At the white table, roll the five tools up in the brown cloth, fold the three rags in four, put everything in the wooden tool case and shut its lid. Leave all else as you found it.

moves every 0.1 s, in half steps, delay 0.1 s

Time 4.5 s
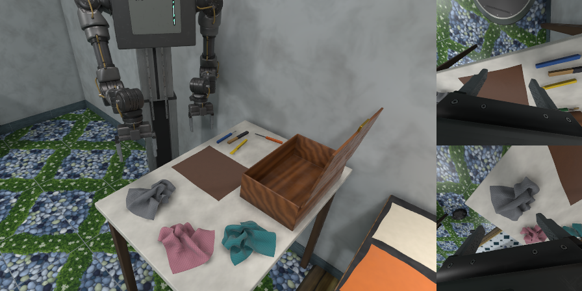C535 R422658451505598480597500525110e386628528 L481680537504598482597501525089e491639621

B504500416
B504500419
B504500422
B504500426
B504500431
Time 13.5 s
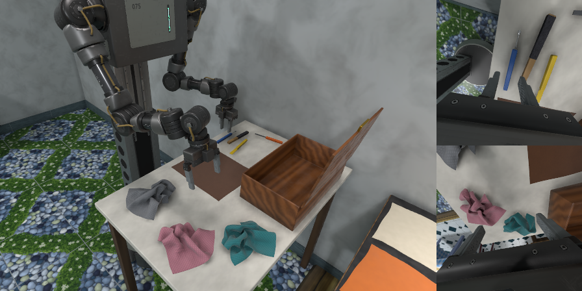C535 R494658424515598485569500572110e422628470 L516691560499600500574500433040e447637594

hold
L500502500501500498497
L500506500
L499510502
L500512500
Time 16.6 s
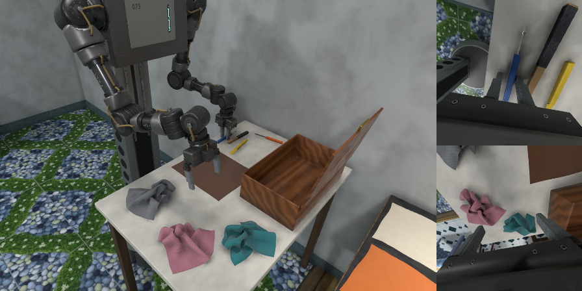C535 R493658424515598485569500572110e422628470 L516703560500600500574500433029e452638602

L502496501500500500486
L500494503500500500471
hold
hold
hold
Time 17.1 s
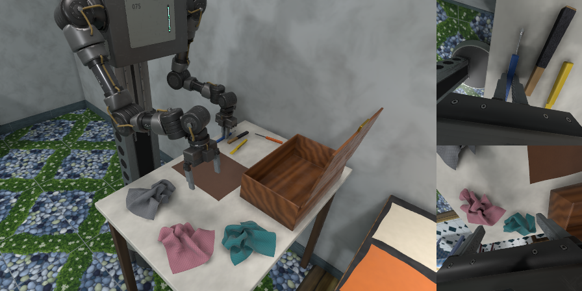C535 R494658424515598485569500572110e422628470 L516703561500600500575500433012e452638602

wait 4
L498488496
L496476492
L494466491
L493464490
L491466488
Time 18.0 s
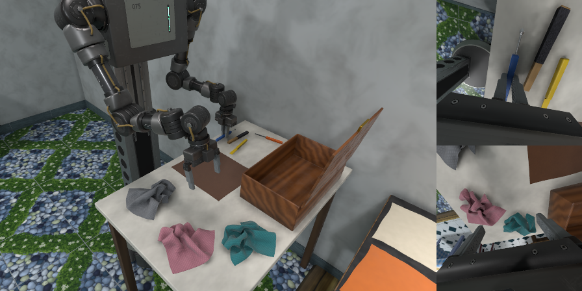C535 R494658424515598485569500572110e422628470 L515699559500600500574500433012e450638600

L489472484
L485482473
L479488461
L471492443
L460494427
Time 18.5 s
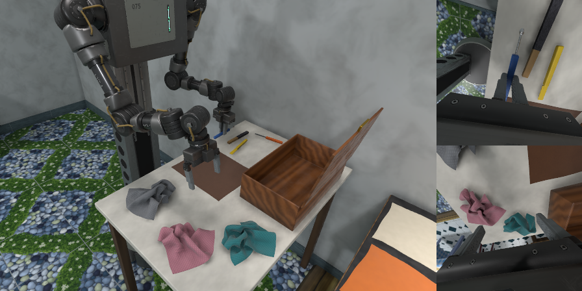C535 R494658424515598485569500572110e422628470 L511693553500600500574500433012e451638599

L454494415
L450494407499502502500
L448496397
L446496396
L448496403
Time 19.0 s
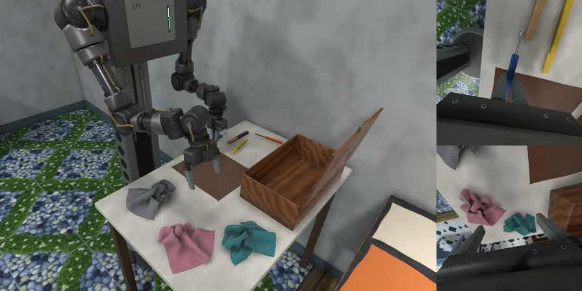C535 R494658424515598485569500572110e422628470 L499691531500600500574500433012e461640595

L452496408497502500500
L460498424
L467500437
L475504451
L482508461
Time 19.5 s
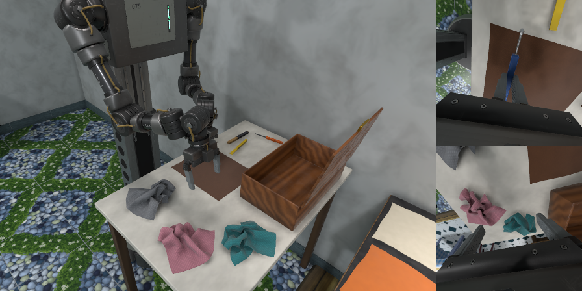C535 R494658424515598485569500572110e422628470 L490691513501600500573499432012e467640586

L486516469
L487522475
L489524482
L494524488
L498522493
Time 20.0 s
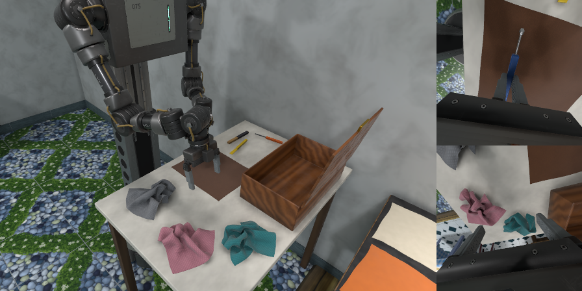C535 R494658424515598485569500572110e422628470 L486696505500600500573499432012e472640580

L500522497
L500520500500502500500
L500518500
L500516500
L500512500
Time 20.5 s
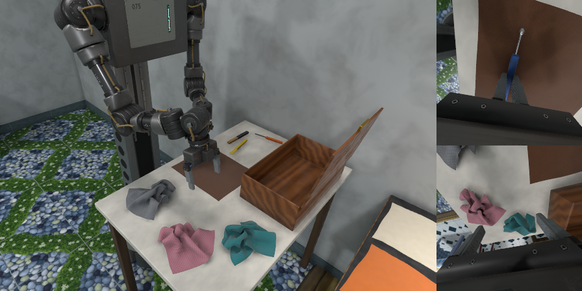C535 R494658424515598485569500572110e422628470 L486700504500600500573500431012e474640580

hold
L500502500
hold
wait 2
L500500500500500500510
hold
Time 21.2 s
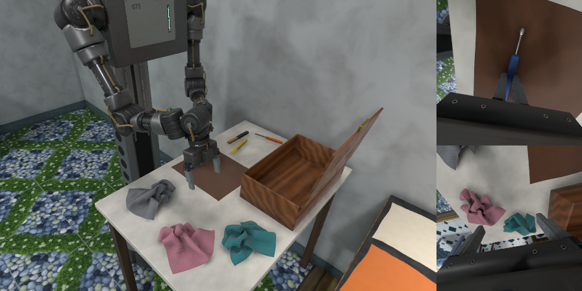C535 R494658424515598485569500572110e422628470 L486702504500600499573499431012e474640580

hold
hold
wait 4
L500488503
L502476504500500500503
L504468505
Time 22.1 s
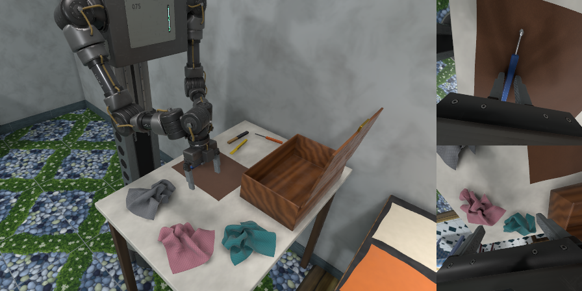C535 R494658424515598485569500572110e422628470 L486700505500600499573499431022e473640580

L504466505
L504468508
L507474510
L512482517
L521486529500500500503
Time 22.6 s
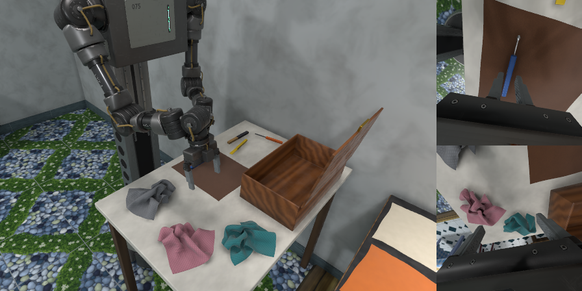C535 R494658424515598485569500572110e422628470 L487694506500600499573499431025e470640581

L534490544
L546492558
L558492572503500500500
L567492581
L573494589501502498500
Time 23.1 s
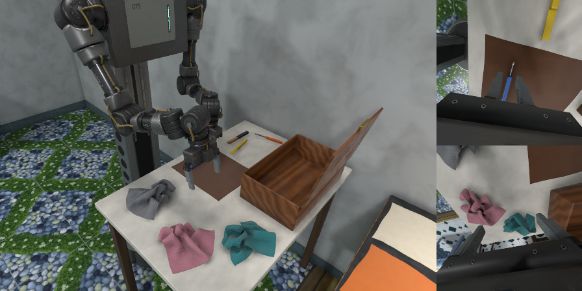C535 R494658424515598485569500572110e422628470 L498691519500600500573500431028e465640587

L575494590500502500504
L576494591
L576496591500502500505
L572496587501502498500
L565496580
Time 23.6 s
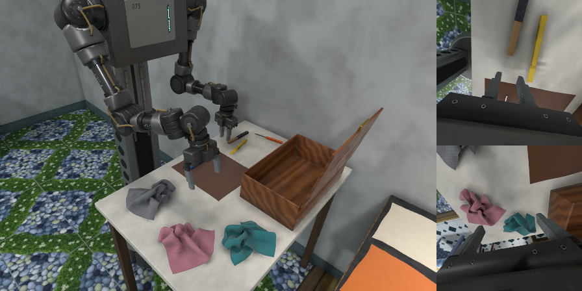C535 R494658424515598485569500572110e422628470 L516690541499600499572500430033e458640590

L556498568
L545500557
L536504542
L529508535501502498500
L524514528
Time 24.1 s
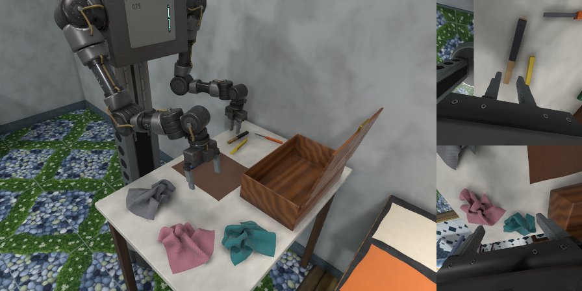C535 R494658424515598485569500572110e422628470 L528690556500600500571500430033e458640587

L519518525
L516520522
L512516517
L507510510500500500500
hold
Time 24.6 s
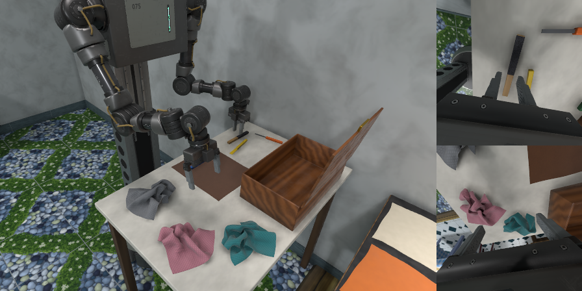C535 R494658424515598485569500572110e422628470 L532694562500600500571500429033e461640588

hold
hold
L502508501
L503516500
L504524501
L504526501
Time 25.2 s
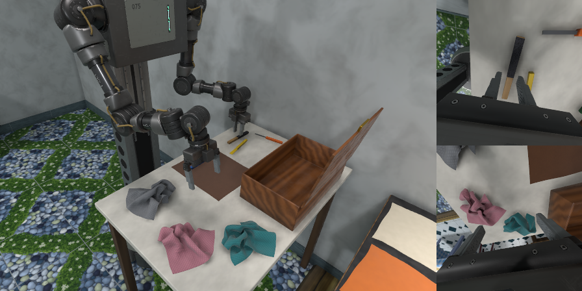C535 R494658424515598485569500572110e422628470 L533696562500600500571500429033e461640589

L504526501
L503524500
L503520500
L503514500
hold
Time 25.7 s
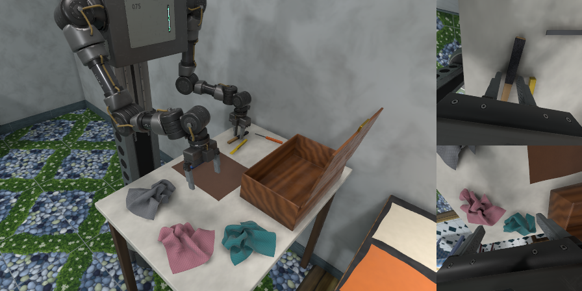C535 R494658424515598485569500572110e422628470 L534702562500600500571500429033e464640592

hold
hold
L500500500500500500467
hold
L500500500
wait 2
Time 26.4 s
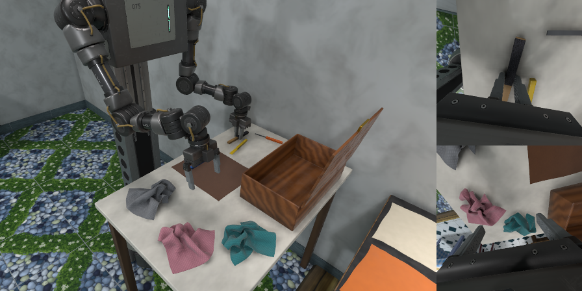C535 R494658424515598485569500572110e422628470 L534703562500600500571500429015e464640593

hold
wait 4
L497488498
L495474496
L493464492
L492462491
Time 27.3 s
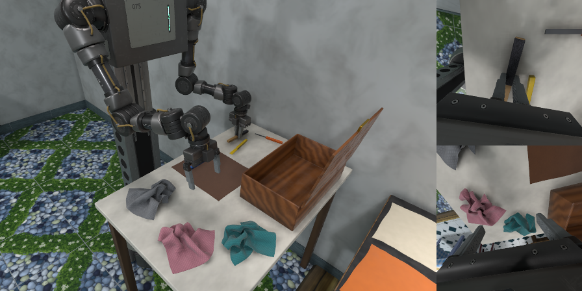C535 R494658424515598485569500572110e422628470 L533700561500600500571500429015e463640592

L491466488
L490472487
L484482478
L477490467
L467494455
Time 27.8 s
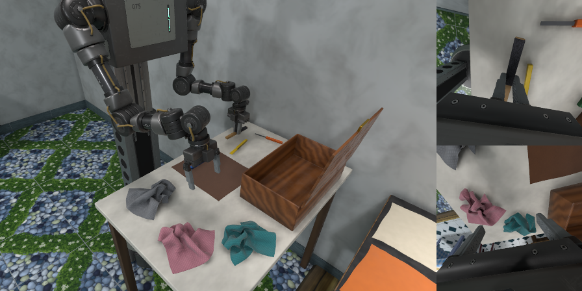C535 R494658424515598485569500572110e422628470 L530693557500600500571500429015e461640588

L456494439
L447494422
L442494411499498502500
L439496406
L435496400499498502500
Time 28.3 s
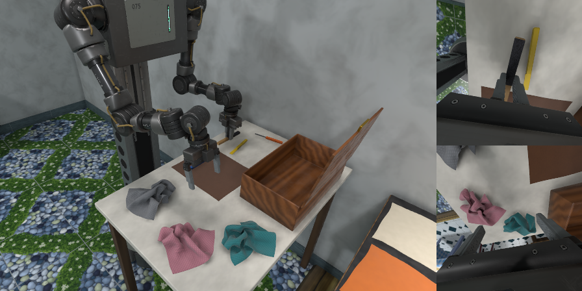C535 R494658424515598485569500572110e422628470 L517691538500600500571500430015e462640590

L434496399
L436496403
L441498410499498502500
L446498416
L455498430
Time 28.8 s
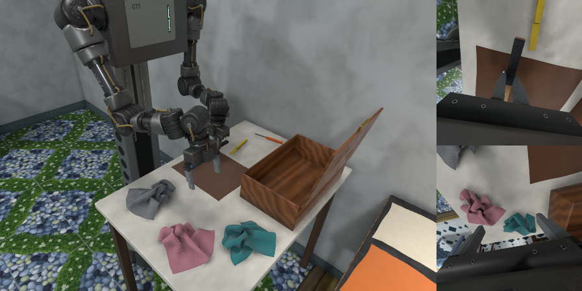C535 R494658424515598485569500572110e422628470 L503691517500600501572501431015e467640585

L462498444
L471502455
L477508465500498500500
L483514472
L484520478
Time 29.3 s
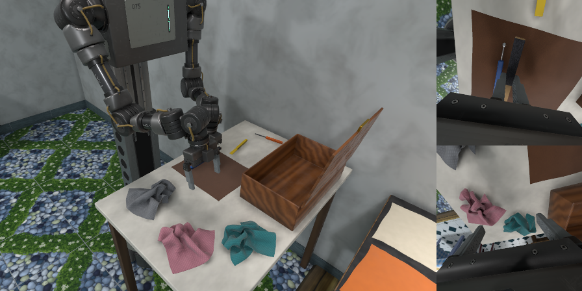C535 R494658424515598485569500572110e422628470 L494692504500600501573501432015e472640577

L488522483
L491522488
L496522495
L500522497
L500522500
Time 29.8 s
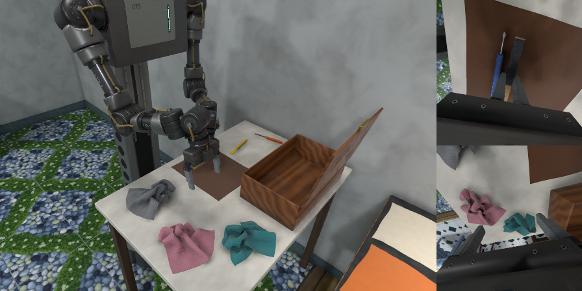C535 R494658424515598485569500572110e422628470 L493697501500600501573501432015e474639575

L500520500
L500518500
L500514500
L500510500
hold
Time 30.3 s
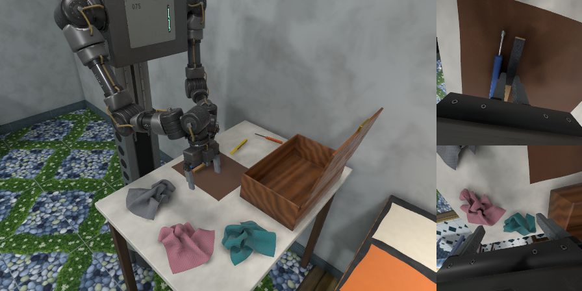C535 R494658424515598485569500572110e422628470 L493702501500600501573501432015e476639575

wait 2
L500498500500500500510
L499500502500500500508
hold
L500500500
hold
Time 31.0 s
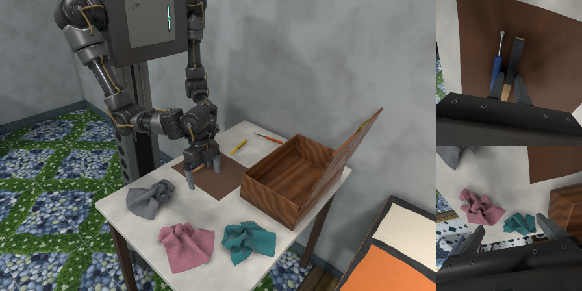C535 R494658424515598485569500572110e422628470 L493702501500600500573501432023e476639576

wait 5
L500488503
L500476503
L500468503
L502466501
L503470502
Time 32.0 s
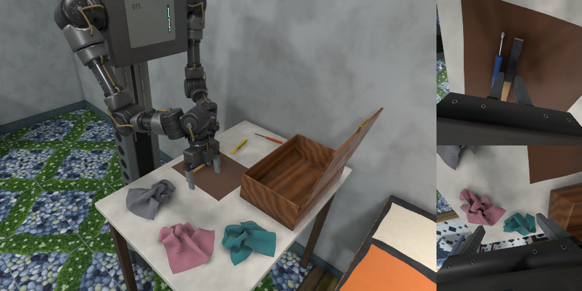C535 R494658424515598485569500572110e422628470 L493698502500600500573500432023e475639576

L506474505
L513482513
L522490524500498500503
L538494539500496500500
L553494556500494500505
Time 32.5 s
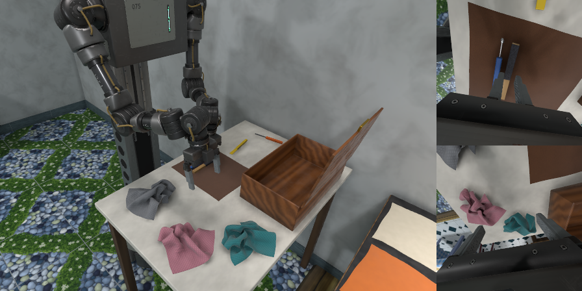C535 R494658424515598485569500572110e422628470 L495693504500600500573500432023e472640577

L566494568498494499500
L575496577498492499500
L581496582500492500500
L581496582500492500500
L578498579501492498500
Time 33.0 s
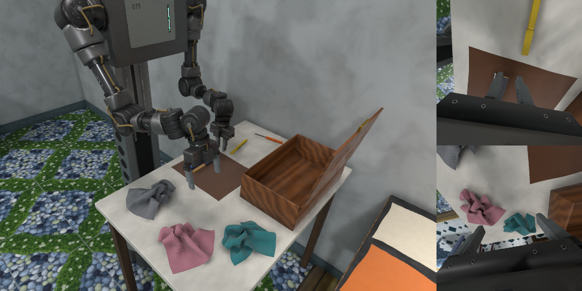C535 R494658424515598485569500572110e422628470 L511691520499600499577500436028e468640584

L574498574501492498504
L564498561501494498500
L551498549500494500500
L538502536
L528506529501496498500
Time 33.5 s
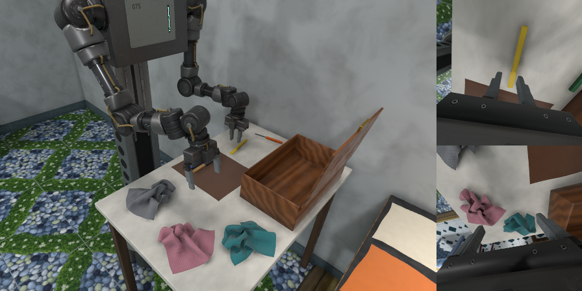C535 R494658424515598485569500572110e422628470 L529691538499600499581500441032e468640584

L523512523501496498500
L518514519
L516514515500498500500
L513512513
L508508506
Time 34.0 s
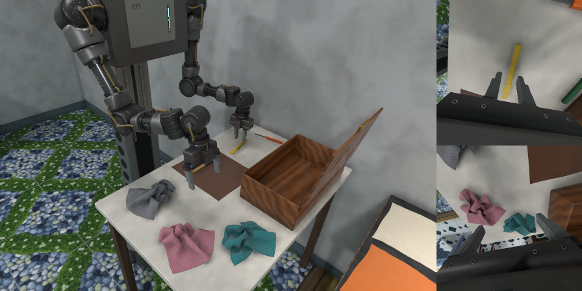C535 R494658424515598485569500572110e422628470 L534694543500600500582500443032e470640585

hold
hold
hold
L500506500
L500516500
L501522498
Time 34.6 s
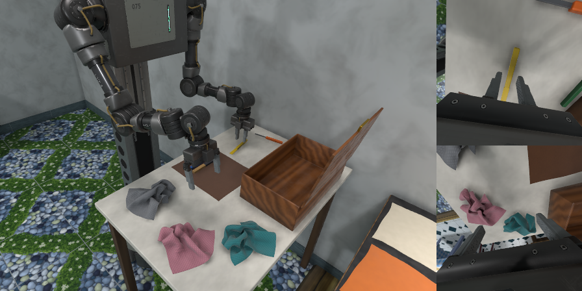C535 R494658424515598485569500572110e422628470 L535695543500600500582500443032e471640585

L501526498500498500500
L502526497
L503524500
L501518498
L501512498
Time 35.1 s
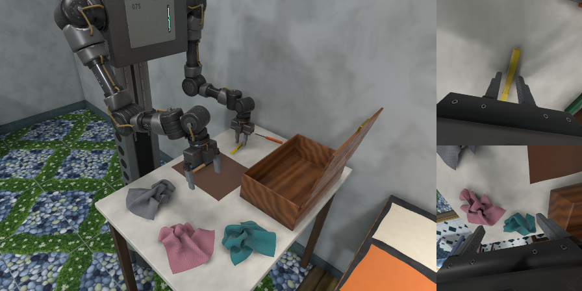C535 R494658424515598485569500572110e422628470 L535702543500600500583500444032e474641588

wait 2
L500500500
L500500500500500500468
hold
L500500500
hold
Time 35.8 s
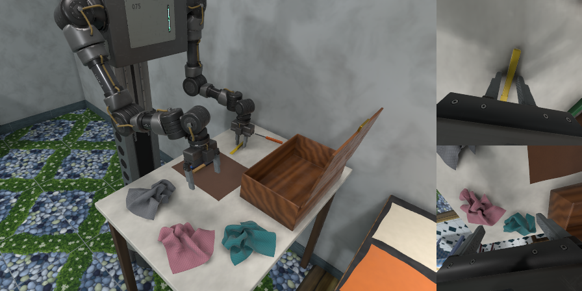C535 R494658424515598485569500572110e422628470 L536703543500600500583500444021e474641588

hold
hold
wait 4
L498488499
L498476496
L495466494
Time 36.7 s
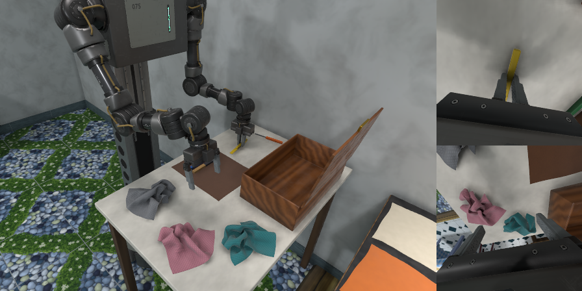C535 R494658424515598485569500572110e422628470 L536701543500600500583500444012e474641588

L493462492
L493464492
L493472490
L487482480
L477490470500502500500
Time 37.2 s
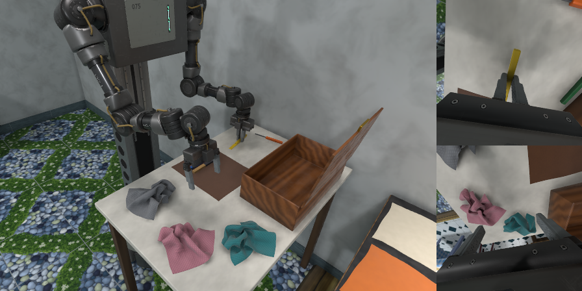C535 R494658424515598485569500572110e422628470 L534694541500600500583500444012e471640585

L464494455500504500500
L452494444500506500500
L442494431500508500500
L438494423500508500500
L433496416500510500500
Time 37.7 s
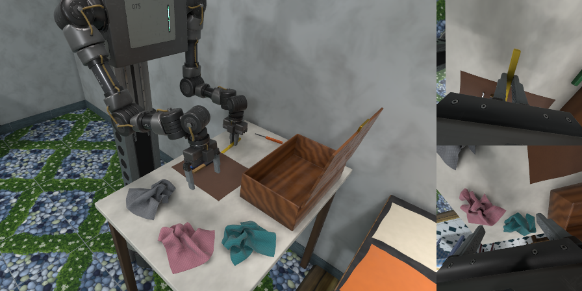C535 R494658424515598485569500572110e422628470 L523692528500600500580500440012e471640584

L433496416500510500500
L435498420499510502500
L442498428499508502500
L450498440499506502500
L460498450500504500500
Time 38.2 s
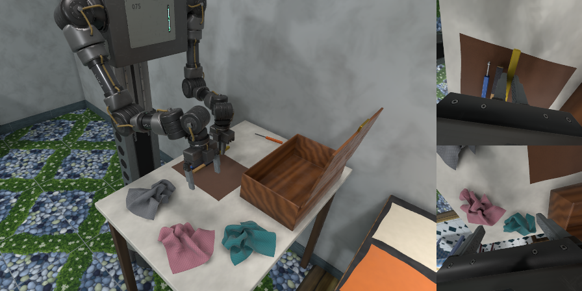C535 R494658424515598485569500572110e422628470 L508691509501600500575500434012e474640578

L471504465500504500500
L479508474
L483514479499504502500
L486518482
L489522484
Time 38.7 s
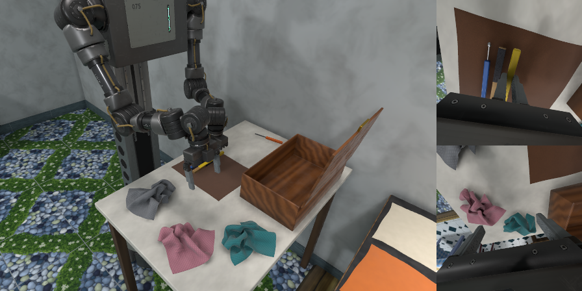C535 R494658424515598485569500572110e422628470 L501693501500600500573500432012e476639573

L494522491
L496522495
L500522500
L500522500
L500522500
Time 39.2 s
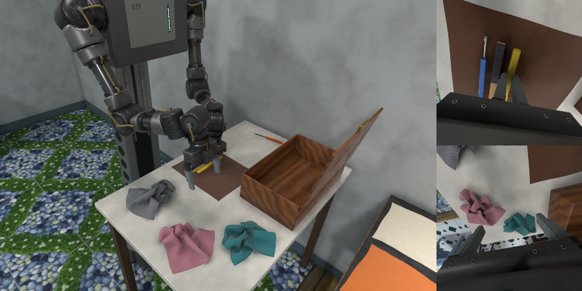C535 R494658424515598485569500572110e422628470 L500699499500600500573500432012e478639572

L498520499
L500514500
L500508500
hold
hold
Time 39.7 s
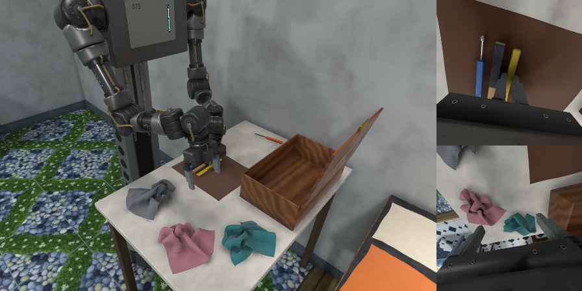C535 R494658424515598485569500572110e422628470 L500703499500600500573500432012e479639572

hold
L500500500501500498510
L500500500500500500508
hold
hold
hold
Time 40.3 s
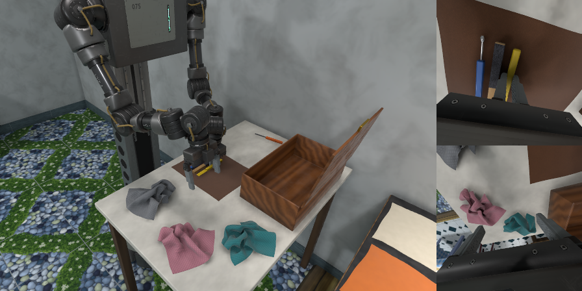C535 R494658424515598485569500572110e422628470 L500703499500600500573500432012e479639572

hold
hold
hold
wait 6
L500486500
L502474501
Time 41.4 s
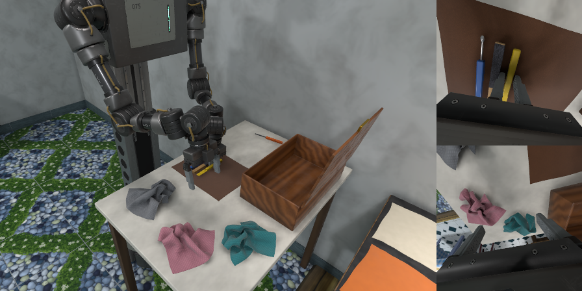C535 R494658424515598485569500572110e422628470 L500703499500600500573500432020e479639572

L500470500
L499474502501500498516
L496484502
L492494504500500500533
L485500506
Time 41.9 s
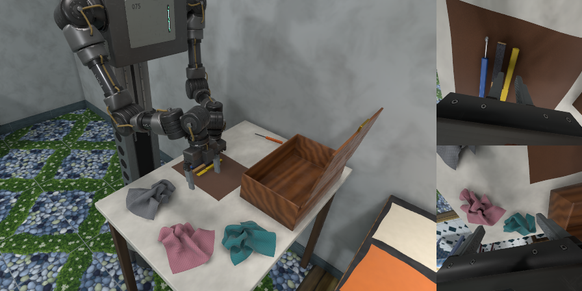C535 R494658424515598485569500572110e422628470 L500697499501600500573500432039e477639572

L478500509500500500530
L477500510
L477500510500500500519
L478500509
L482500507
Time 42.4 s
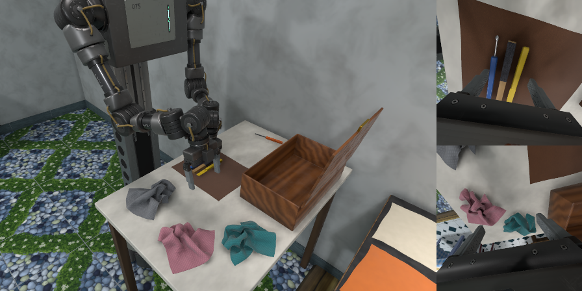C535 R494658424515598485569500572110e422628470 L495697501501600500573500432086e475639575

hold
L496500502
hold
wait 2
L500506500
L498514499500502500496
